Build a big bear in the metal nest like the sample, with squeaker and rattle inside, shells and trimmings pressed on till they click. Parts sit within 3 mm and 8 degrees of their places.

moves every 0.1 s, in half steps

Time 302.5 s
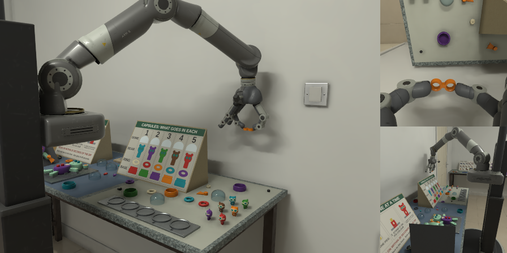C509 R559543561506599509426498568037t500468658i530615665m500529660r470616664e473435516

R410446495
R400470493
R395492494
R395508496
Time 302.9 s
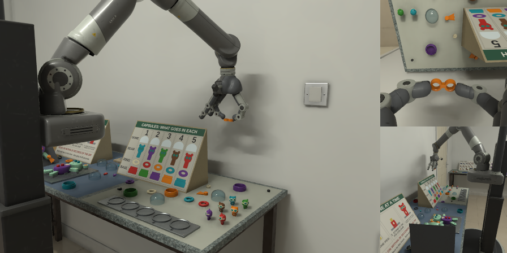C509 R538536559506599510426498567037t500468658i530615665m500529660r470616664e457420512

R395516498500498502500
R395520498
R394520500
R394522502
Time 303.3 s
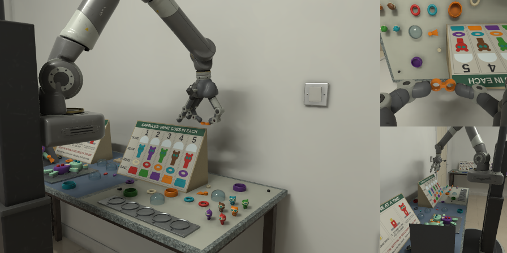C509 R514540559506599510425498566037t500468658i530615665m500529660r470616664e444411510

R396522503
R396522505500498502500
R395522507
R395522509500498502500
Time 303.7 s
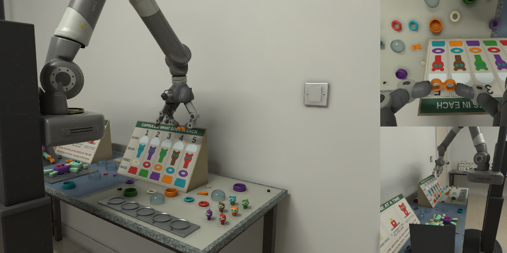C509 R491545560506599510425498566037t500468658i530615665m500529660r470616664e433407508

R397522509
R397522511
R398524517500498502500
R399524523
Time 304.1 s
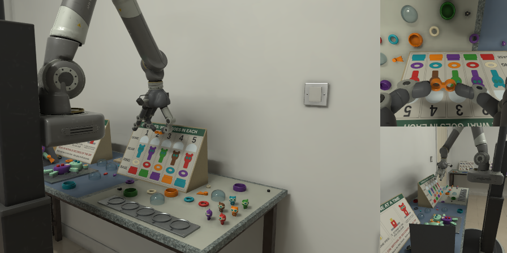C509 R467550563505599510424498565037t500468658i530615665m500529660r470616664e424404508

R402524528
R403526532
R405526537500498502500
R404526539
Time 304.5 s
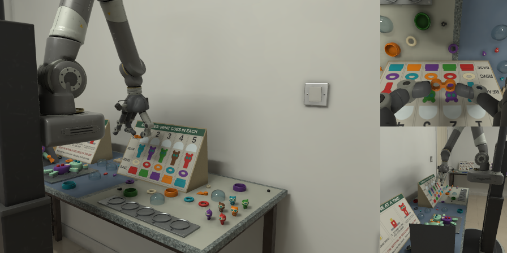C509 R445556570505599509424498564037t500468658i530615665m500529660r470616664e420405514

R402526538502498500500
R401526536502498500500
R401526532
R402528528500498502500
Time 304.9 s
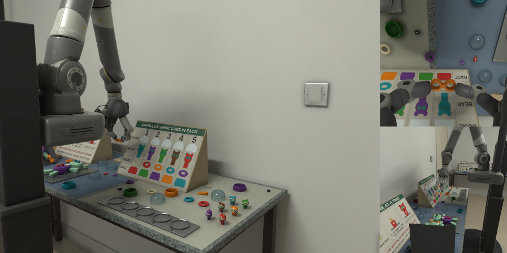C509 R426561577505599509423498564037t500468658i530615665m500529660r470616664e415407523

R402528526
R402528530
R405530535502498500500
R409530544
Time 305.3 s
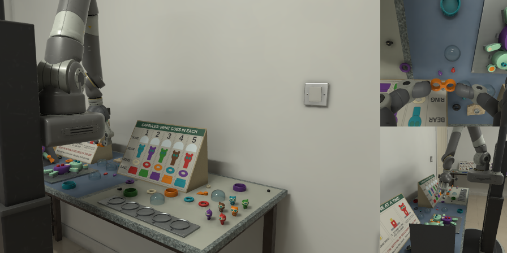C509 R402568585505599509422498563037t500468658i530615665m500529660r470616664e405411535

R412530552
R417530557500498502500
R421530562
R424532566
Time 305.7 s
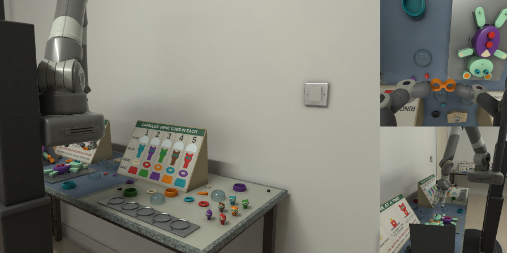C509 R382575597505599509422498562037t500468658i530615665m500529660r470616664e394419547

R428532567502498500500
R441530563e461542540
R454526553e470538533
R467522539e481532527
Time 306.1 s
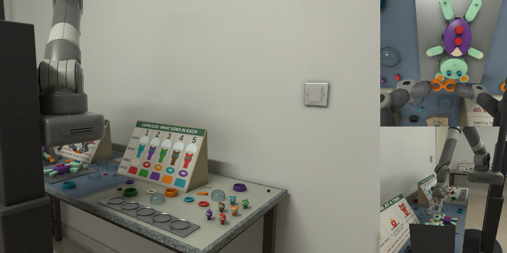C509 R369582611505599509421498561037t500468658i530615665m500529660r470616664e386429557

R479520527e486524520
R492518513e492516513
R497512504e497508508
R500506500e497504504
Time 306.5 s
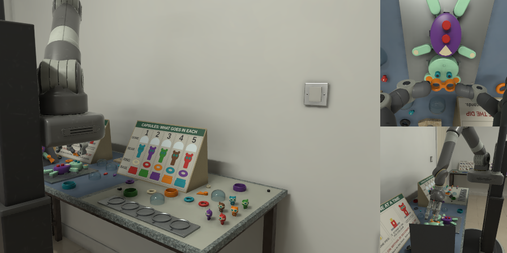C509 R366586615505599509421498561037t500468658i530615665m500529660r470616664e384433561

hold
hold
hold
R500508498
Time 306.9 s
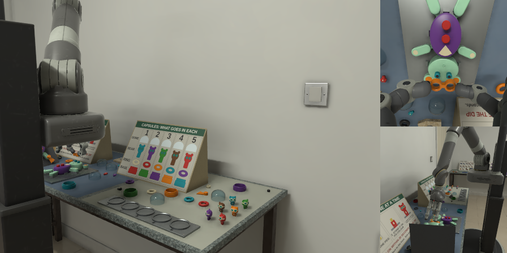C509 R366586615504599510421497561037t500468658i530615665m500529660r470616664e383433561

R500516498
R500518500
R500516500
R500512500
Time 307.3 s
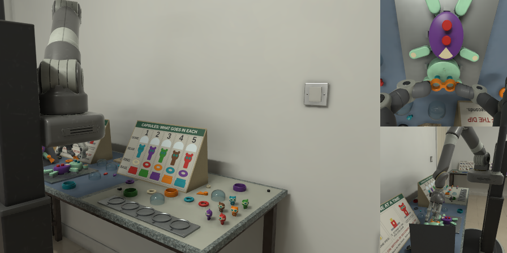C509 R366590615505599510421498561037t500468658i530615665m500529660r470616664e382436563

R500508500
R500506500
R500506500
R500506502
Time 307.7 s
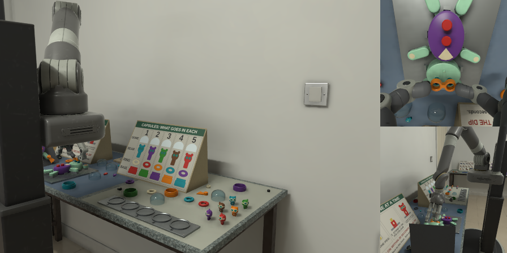C509 R366592615504599510421498561037t500468658i530615665m500529660r470616664e382437564

R502506502
hold
R502504500
R502504500
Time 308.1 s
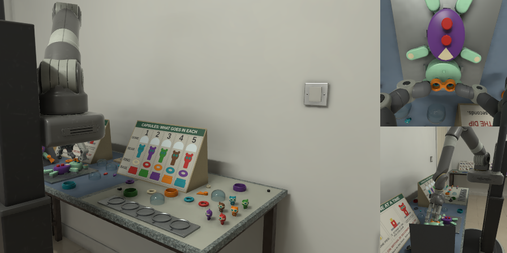C509 R366593615504599510421498561037t500468658i530615665m500529660r470616664e382438564

R500506500
R500506500
R500506498
R500504498
